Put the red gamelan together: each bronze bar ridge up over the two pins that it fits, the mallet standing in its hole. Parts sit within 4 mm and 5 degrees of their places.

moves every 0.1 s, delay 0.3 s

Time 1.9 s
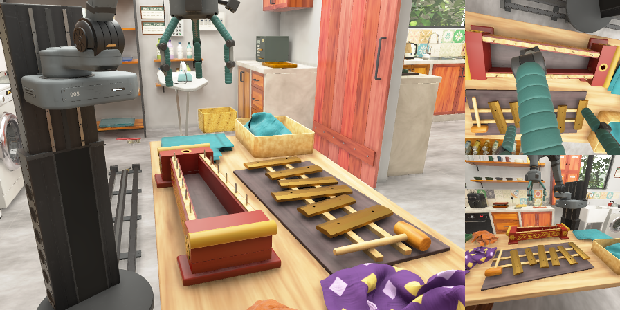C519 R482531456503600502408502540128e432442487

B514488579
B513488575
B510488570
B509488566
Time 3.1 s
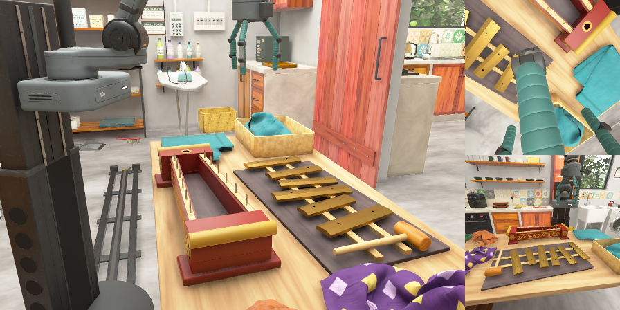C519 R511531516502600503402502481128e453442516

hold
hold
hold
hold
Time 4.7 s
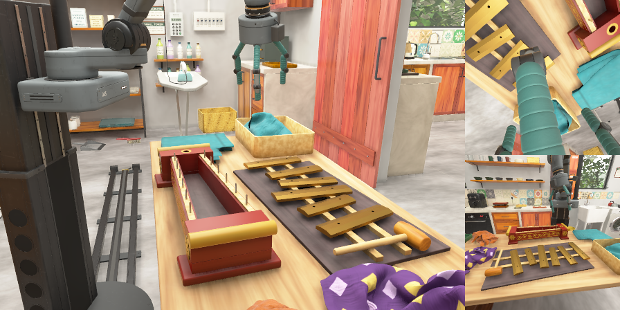C519 R519545504510595529408520465128e462449503

R503520442500501484500e494514465
R498519444498502486500e491514469
R494517449496503487500
R492514456495503490500
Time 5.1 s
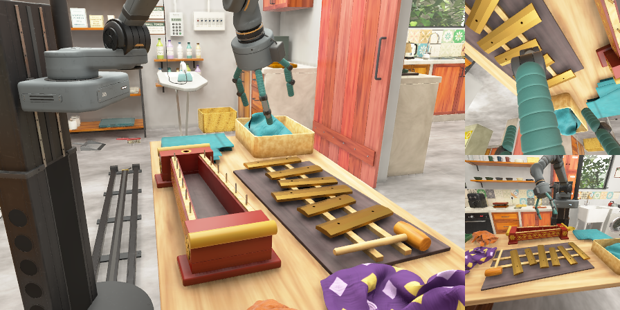C519 R522554480531588535416543466128e462455487

R491511465495503493500
R493508476496502495500
R496505488
R499502496
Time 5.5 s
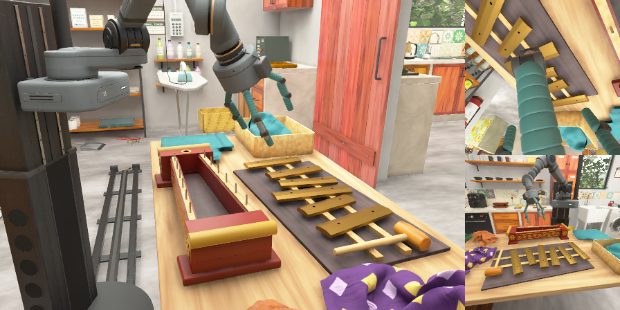C519 R519560461546584528423554466128e457460476

hold
hold
R505503501499500500460
R512507501500500500460
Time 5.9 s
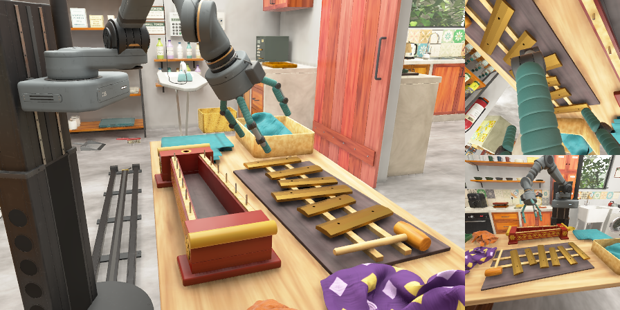C519 R518561458548584526424555466128e456461474

R523514502500500500460
R531519501500500500460
R536523502500500500460
R539525501499500500461
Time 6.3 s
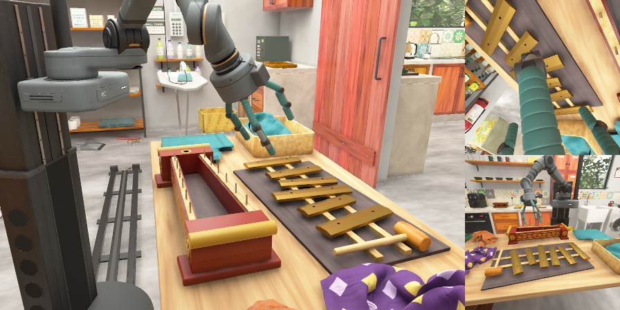C519 R521563458548584526423554466117e458462474

R540527502
R540529502
R539530502
R538530501
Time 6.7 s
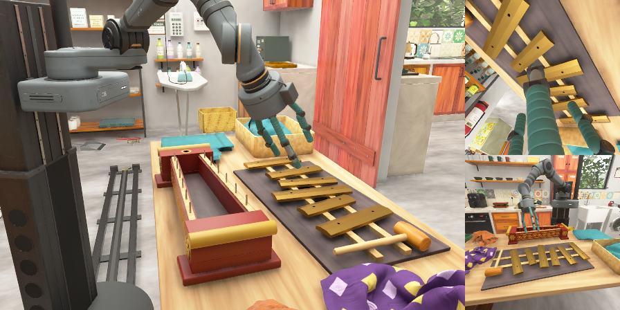C519 R539575459547584527423554465076e472476471

R535528501
R530525501
R522519501
R515512500
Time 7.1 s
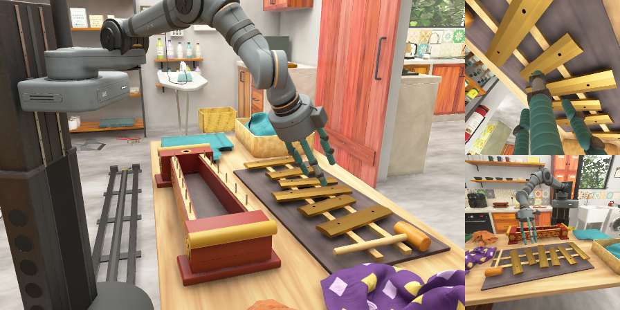C519 R553587459546585526423553465065e479489469

R508505500
hold
hold
hold
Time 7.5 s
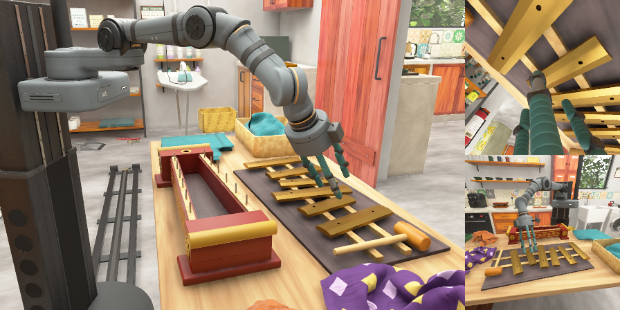C519 R562594459547584526423554465065e484502468

R500506500
R500512499501500499500
R499518499
R499520498
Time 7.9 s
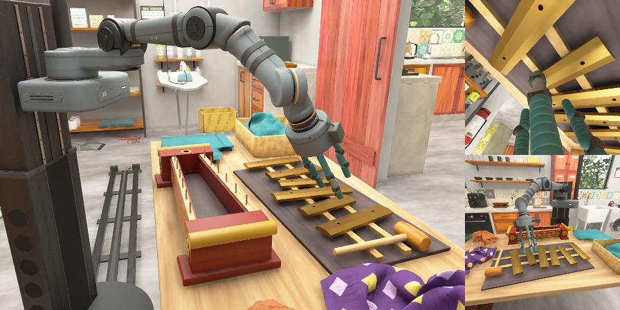C519 R562595459547584526423554465065e485503469

R500517500500500499500
R500513499500500499474
R500508500
R500503499
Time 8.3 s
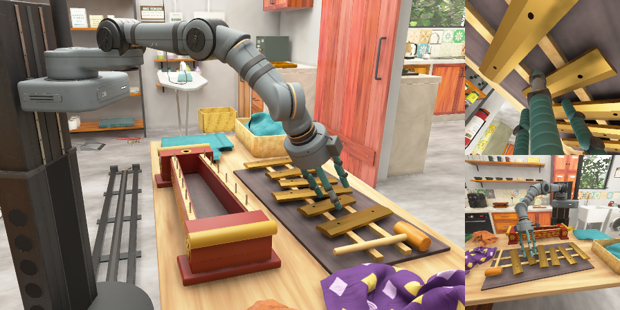C519 R562602459548584527424555465065e485508467

hold
R500500500
hold
hold
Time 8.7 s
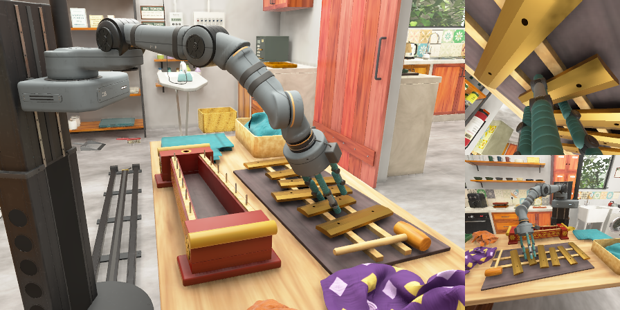C519 R562605459549583527424555465052e484512467

hold
R500499500
R500492500
R500482500
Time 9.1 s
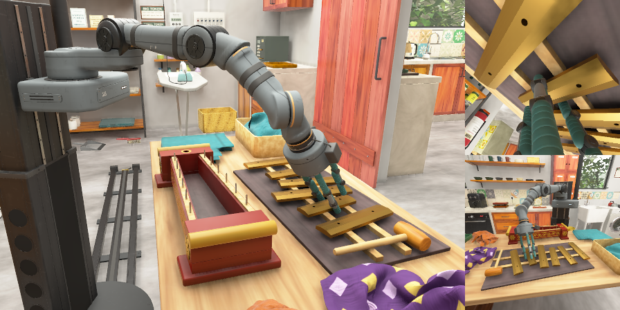C519 R561605459549583527424555466051e484512467

R498465499
R494453498
R491447500500501500500
R486449503
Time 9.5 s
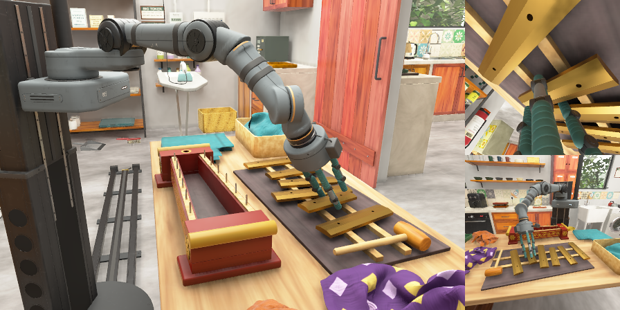C519 R562600459549583527424555465051e484509467

R475459508500501501500
R464471514500502501500e479458519
R456483519501503500500e475464521
R451492523501503500500e473469521
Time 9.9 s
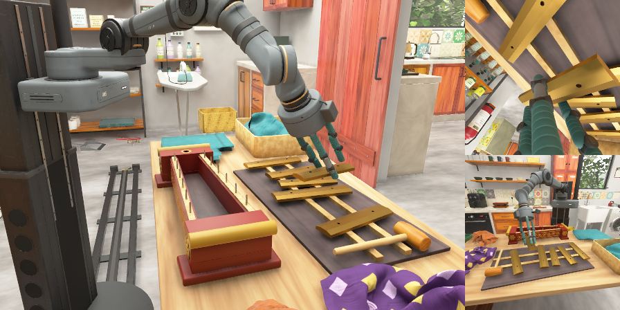C519 R557580459550583525424556466051e481489470

R449498523500503501500e474475520
R448500523500503502500e472478522
R448499523501503502500
R448499524501503501500
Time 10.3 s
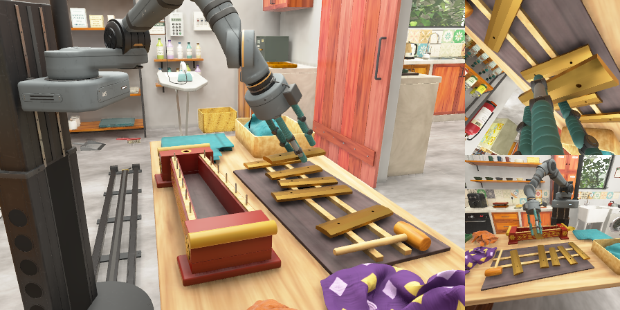C519 R535574469552583523423556471051e467471481

R448499523500503501500
R448500524500503501500
R448500524501503502500
R448500524501503502500
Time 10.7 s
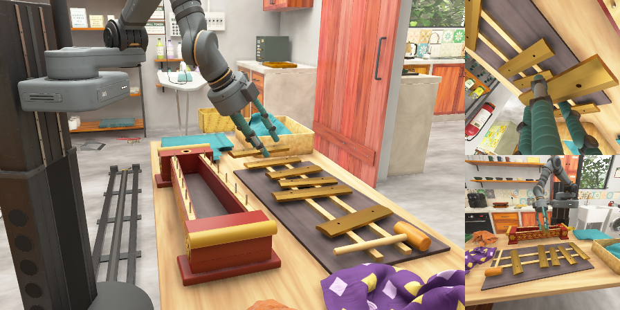C519 R513574479553583520421556475051e454464490

R449499523501503501500
R449500523500503501500
R451504522500502501500
R456508520501501501500
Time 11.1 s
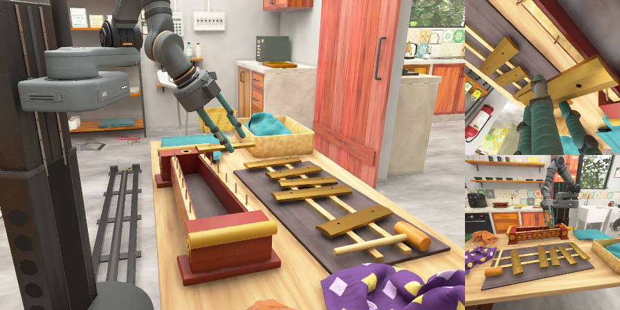C519 R494574488553583517420556479051e444460495

R467509515501501501500
R479508510
R490505506
hold
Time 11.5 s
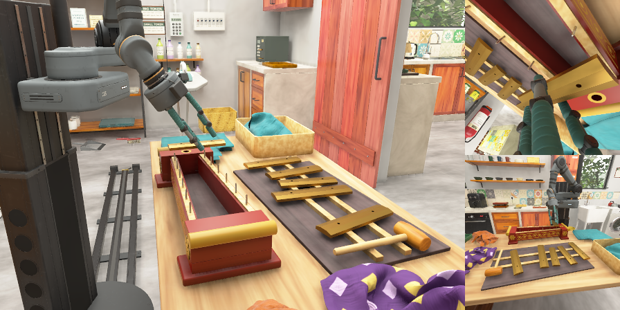C519 R475576497554583516419556482051e430458499

hold
hold
hold
hold
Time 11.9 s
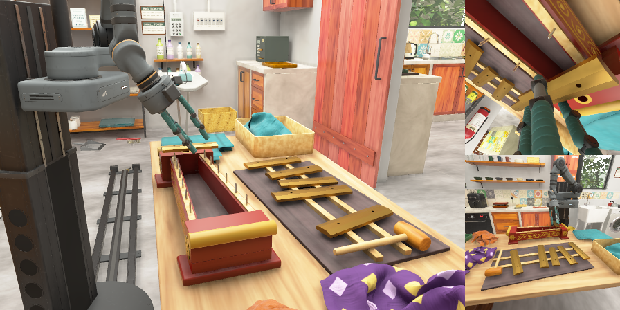C519 R472578499553583516419555482051e427459499

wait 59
R499500500
R498503501500499500500
R498504501
R499504501
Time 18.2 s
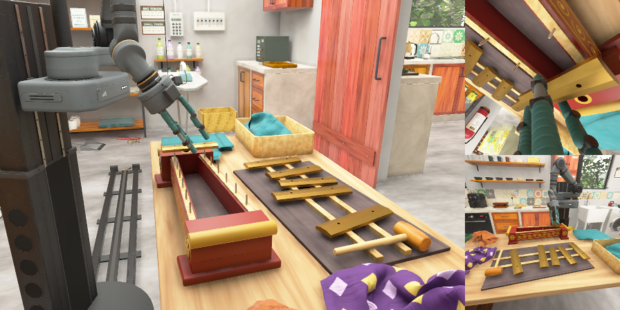C519 R472578499553583516419555482051e427459499

R499504500
R499504500
R499504500
R500504500
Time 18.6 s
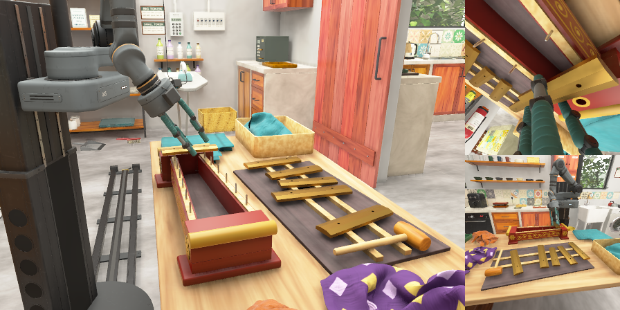C519 R471581499553583517419556481051e427461498

R500504500
R499504500
R499504500
R499504500
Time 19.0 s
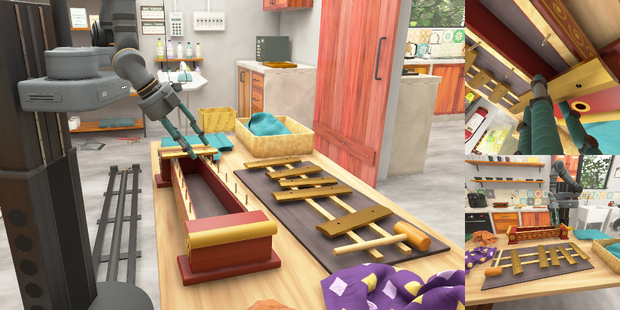C519 R471583499553583516419556481051e428463497

R499504500
R499504500
R499504500500500500510
R499502500500500501504
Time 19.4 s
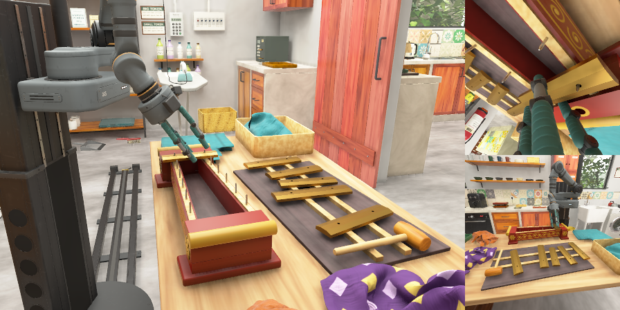C519 R471586499553583516419556481051e428466495

hold
hold
hold
hold
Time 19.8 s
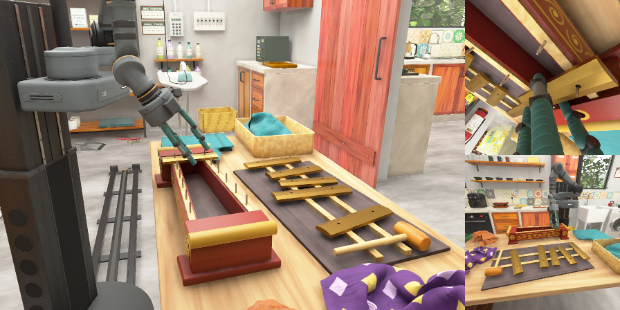C519 R471587499553583516419556481055e428467495

hold
R500492501
R500482501
R503472500
R508469499
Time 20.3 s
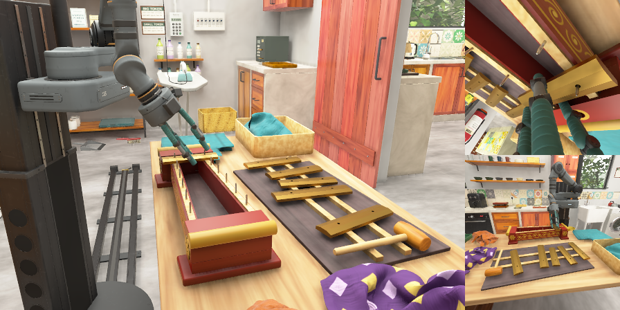C519 R471586499553583516419555481054e428467495

R520477499
R533488499501501500500
R546497498501503499500
R553502497500503499500
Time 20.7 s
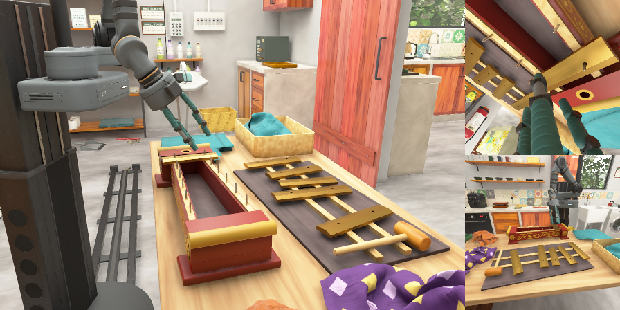C519 R473575499553584516419555481055e428457500

R555505498500503500500
R556507498500503499512
R556511497500503499500
R554513497500503499500
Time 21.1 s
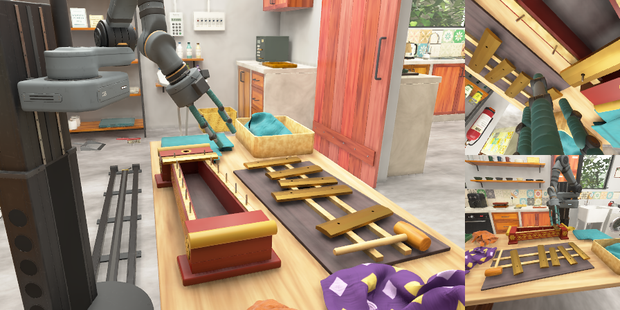C519 R493574498553584515418555484055e439457504

R553516497499503499500
R552519498499503499500
R552521498500503499500
R551522497500503499500
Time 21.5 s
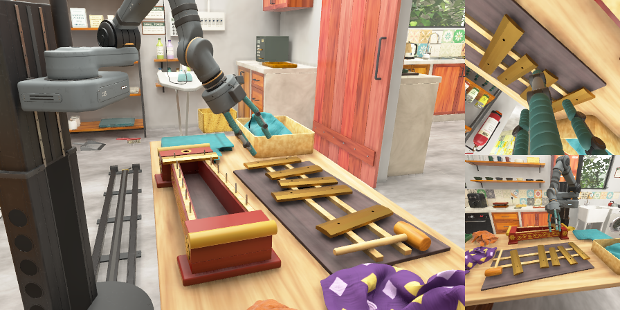C519 R517579497553584513417554487067e455464505

R548521497499503499500
R544519497
R534514498500502499500
R522510498
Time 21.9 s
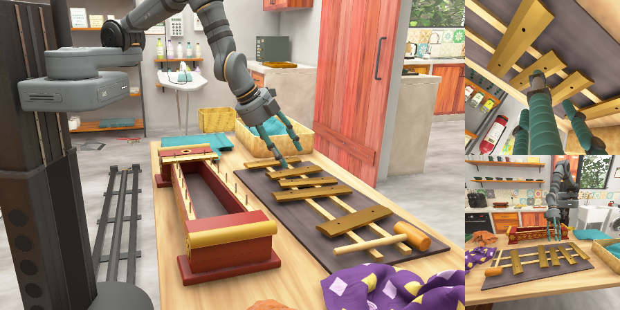C519 R541590495553584511416554491067e474478504

R510504499
R503501499
hold
hold
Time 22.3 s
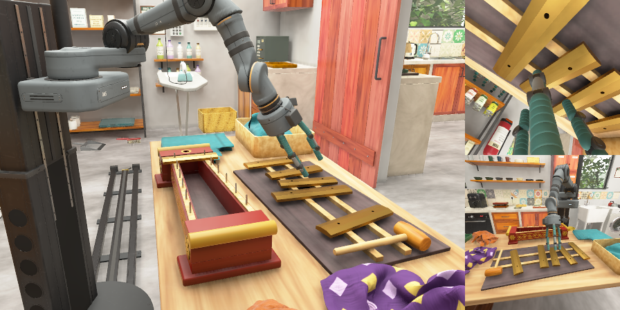C519 R551594495553584510416554492067e481484503

R501506500499501500500
R502511500
R503517500
R504520499
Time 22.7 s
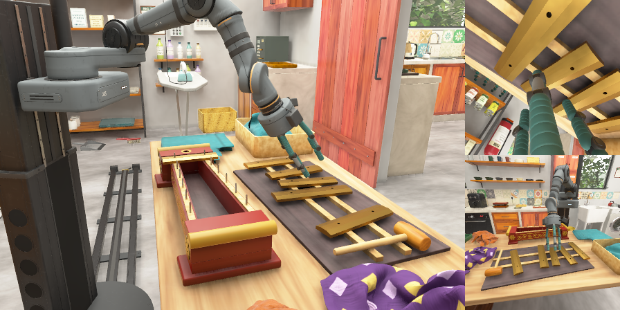C519 R552595494554584509416554492067e481485503

R502518500
R500513500499500499473
R500507500
R500503500500501500500
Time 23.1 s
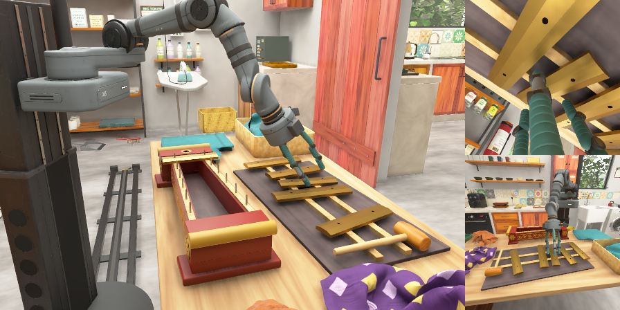C519 R553603494554584509416554492067e483492503

hold
hold
hold
hold
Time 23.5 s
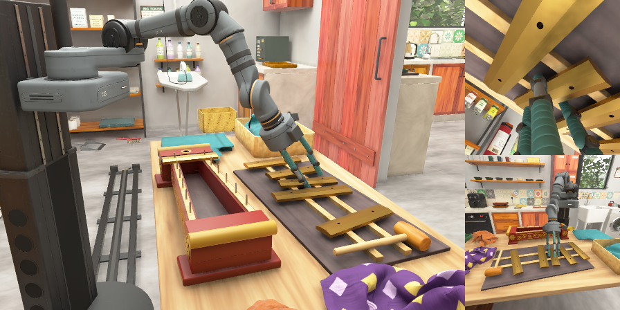C519 R553605494554584508417555493053e483495504

hold
R500499499
R500493499
R500484499
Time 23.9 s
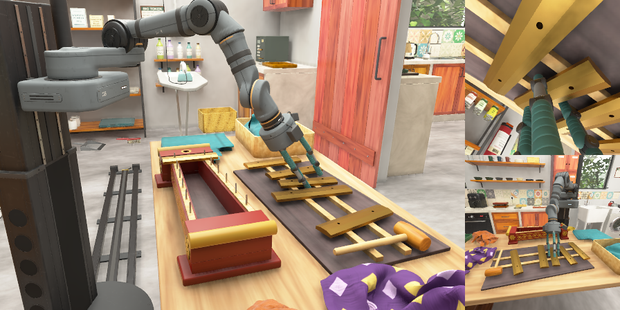C519 R553605494554584508417555493052e483495504

R499468500
R495457500
R492450498
R489450497500499500500e488453496
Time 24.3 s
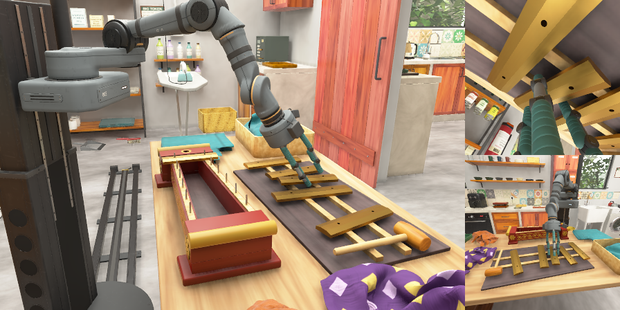C519 R553599494554584508416554493052e482489504

R479457495e481456496
R468468494500498500500
R457480493500497499500
R450490493500497500500
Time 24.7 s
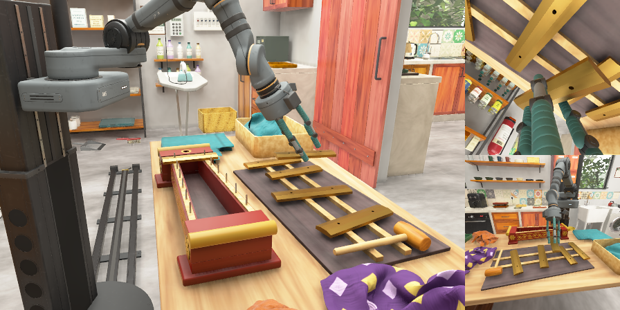C519 R549581493554584508416554492052e478474504

R447497492500497500500
R447499491501497500500
R446499491501497501500
R446499491500497501500
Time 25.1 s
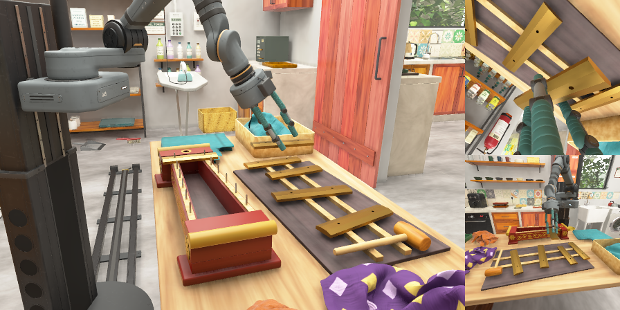C519 R527574490554584510417555488052e463462502

R446500492500497501500
R446500492500497501500
R446499491500497500500
R447500491500497500500
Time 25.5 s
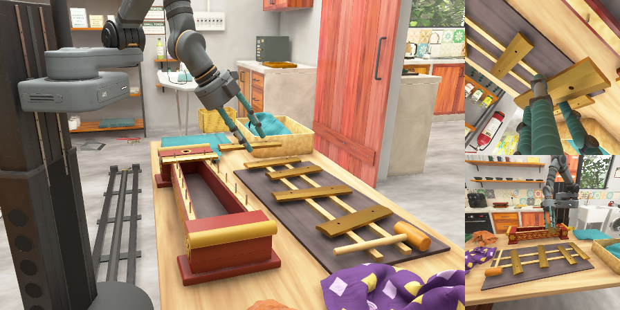C519 R507574487554584512418555486052e453459498

R450504492
R456508494500499501500
R467509496
R479507498
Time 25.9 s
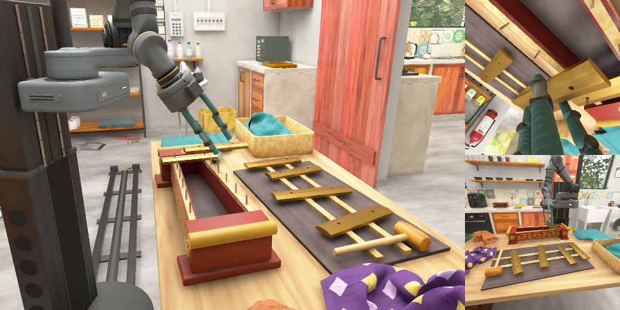C519 R485574484553583514419555482052e439457492

R490504499
hold
R499499500
hold
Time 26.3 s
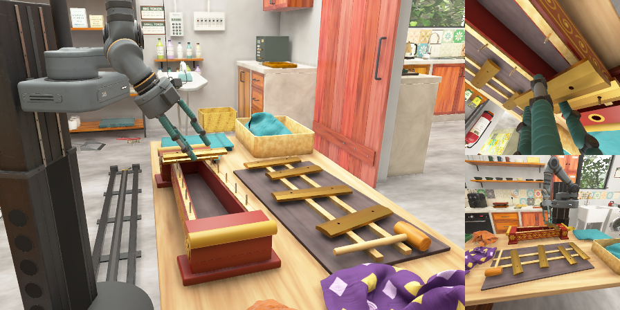C519 R473578482553584515418555482052e431459486

hold
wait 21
R500501501500499500500
R500503502
R500504502
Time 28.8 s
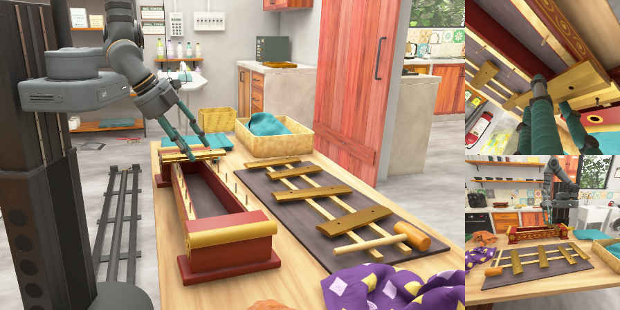C519 R473578482552584515418554482052e430459485

R499504501
R499504501
R499504500
R499504500
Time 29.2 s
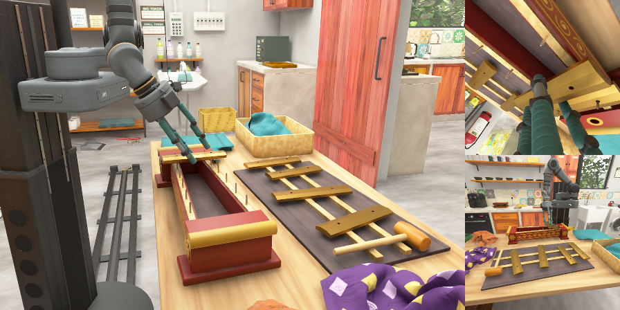C519 R473580483552584515418554481052e431461485

R499504500
R500504500
R500504500
R499504500
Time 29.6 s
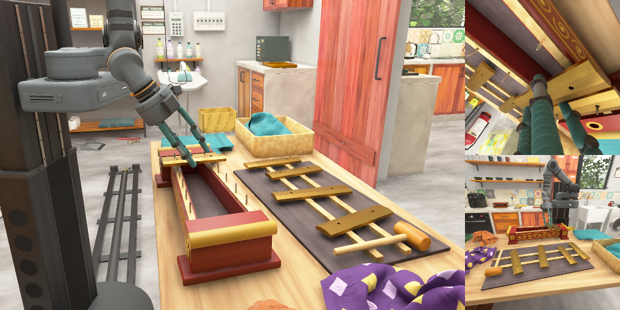C519 R473583483552584515418554481052e431464483

R499504500
R499503500
R499503500500500500510
R499502500500500500504
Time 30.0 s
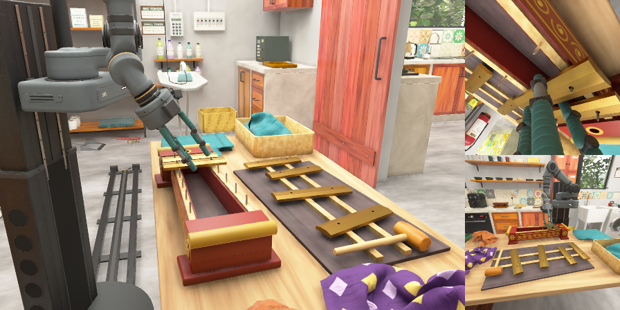C519 R473585483552584515418554481052e431465483

hold
hold
hold
hold
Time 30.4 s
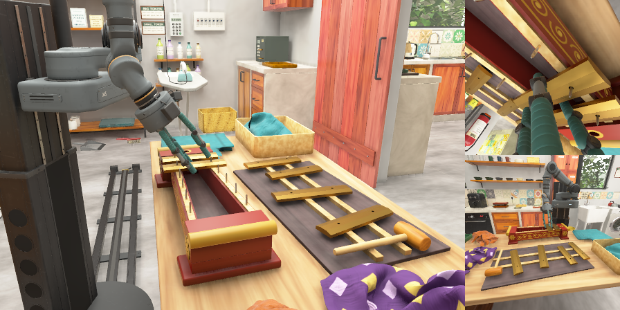C519 R473587483552584515418554481056e431467482

hold
R500492500
R501482500
R503473501
R507469504
R518476509501499500500
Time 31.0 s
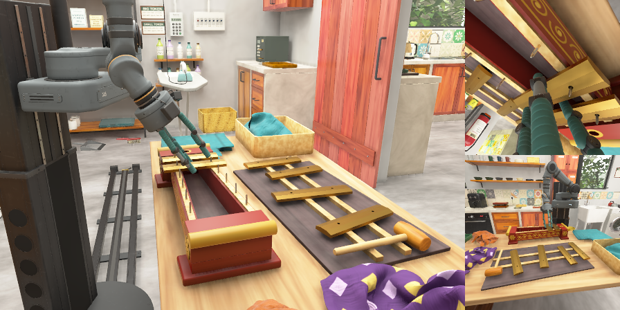C519 R473584483552584515418554481056e431463484

R530487513
R541497518501498499500
R548502522500498499500
R550505523500498499500
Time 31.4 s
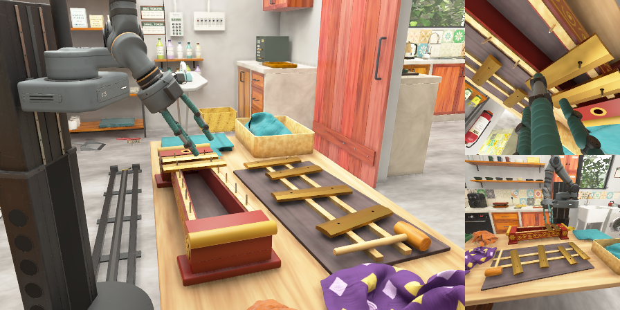C519 R478573485552584516418554481056e435455492

R551507524500498499513
R550510522500498499500
R550512522500498499500
R549516522500498499500
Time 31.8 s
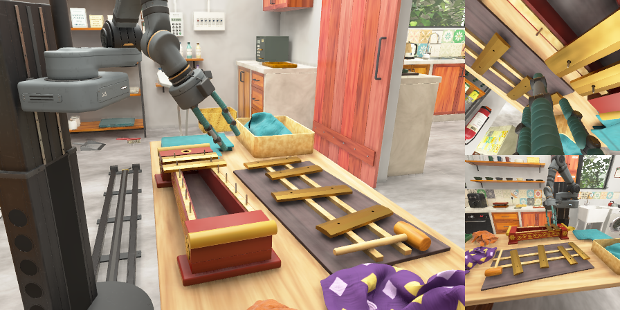C519 R496574493551584517419554479056e445457497

R548519521500498499500
R547521520
R546522520500499499500
R543521520500498499500
